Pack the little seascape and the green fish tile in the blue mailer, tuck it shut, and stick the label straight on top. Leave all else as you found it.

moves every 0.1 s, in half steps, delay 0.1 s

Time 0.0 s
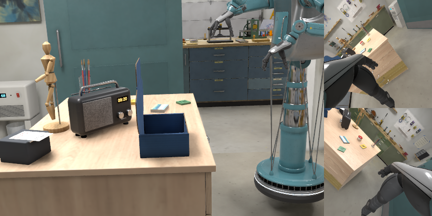C515 R588531773500600500400500494096t515488623i521606624m504606625e620494848 L645570705500600500600500506096t515512623i521394624m504394625e739527687

hold
B501502500
B503506499
B507513499
B511520499
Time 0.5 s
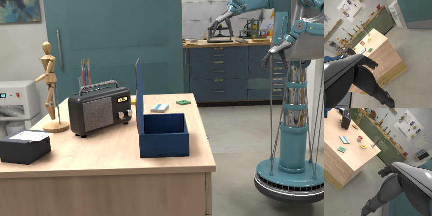C515 R587530771500600500400500494096t515488623i521606624m504606625e619494845 L644570703500600500600500506096t515512623i521394624m504394625e738527684

B514526498
B517532497
B520537497
B523542496
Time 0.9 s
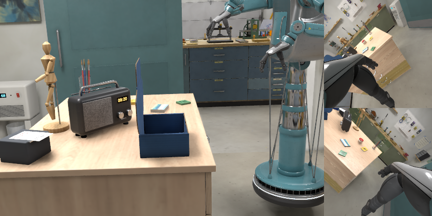C515 R581531758500600500400500495096t515488623i521606624m504606625e613494832 L637570689500600500600500506096t515512623i521394624m504394625e731527670

B526546496
B528551496
B530554496
B531557495
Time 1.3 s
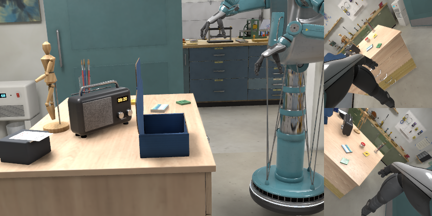C515 R569531737500600500400500496096t515488623i521606624m504606625e602494810 L624570667500600500600500504096t515512623i521394624m504394625e718527647

B533559495
B534561495
B534562495
B534562494
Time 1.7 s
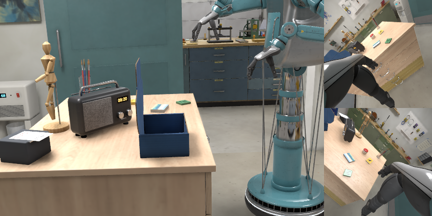C515 R555531711500600500400500497096t515488623i521606624m504606625e590494784 L609570641500600500600500503096t515512623i521394624m504394625e703527619

B534562494
B533561495
B532559495
B531556495
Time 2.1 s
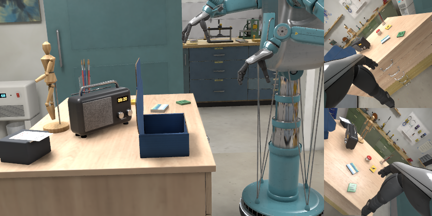C515 R541531686500600500400500499096t515488623i521606624m504606625e576494759 L594570614500600500600500501096t515512623i521394624m504394625e687527591

B530553496
B527550496
B525546496
B523541496
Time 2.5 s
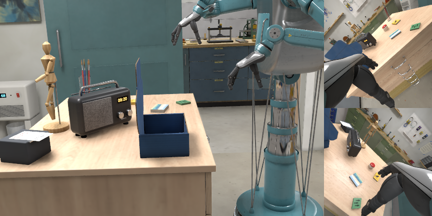C515 R528531665500600500400500500096t515488623i521606624m504606625e565494737 L580570593500600500600500500096t515512623i521394624m504394625e673527569

B520536497
B516531498
B513525498
B510518498
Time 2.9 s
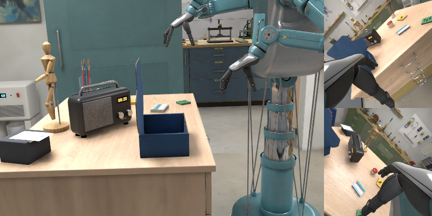C515 R520531652500600500400500501096t515488623i521606624m504606625e558494724 L572570579500600500600500499096t515512623i521394624m504394625e665527555

B507512499
B503506500
hold
hold
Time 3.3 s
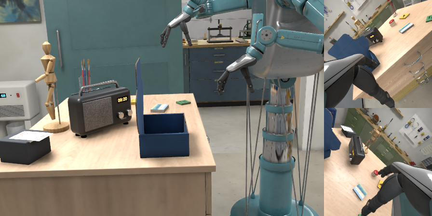C515 R518531649500600500400500501096t515488623i521606624m504606625e556494721 L570570576500600500600500499096t515512623i521394624m504394625e663527551

hold
hold
hold
hold
